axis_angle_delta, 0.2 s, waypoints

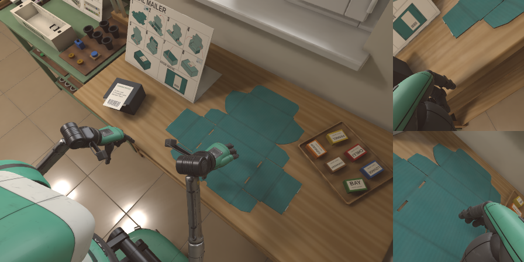R 514 -16 59, 0 0 -100, 100 0 0, 96, tips 15 -12 123, 21 106 124, 4 106 125, -13 107 122, -28 104 102. L 345 297 22, -13 0 -99, -99 0 13, 72, tips 15 12 123, 15 -105 124, 6 -44 74, -10 -40 67, -21 -39 59. Base. Camera 257 -258 870, 33 39 -86, 66 -75 -9

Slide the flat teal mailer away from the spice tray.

right position: 0.2 -0.6 0.0
left position: 0.2 -0.1 0.2; gripper: 6.4; thumb: 0.0 -0.5 0.1; index: 0.0 1.1 0.2; middle: 0.0 0.0 0.0; ring: 0.0 -0.1 -0.1; little: 0.0 0.0 0.0
